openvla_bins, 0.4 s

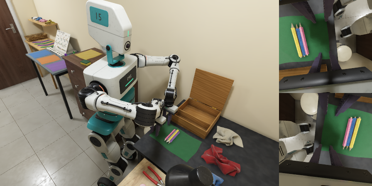R 104 275 1094, 0 82 57, 74 39 -55, 33. L 201 215 1180, 0 82 58, -74 -39 55, 31. Base. Camera 883, 0 -82 -58

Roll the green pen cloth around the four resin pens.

129 131 130 128 128 128 65 128 130 130 128 128 128 62 128 128 128
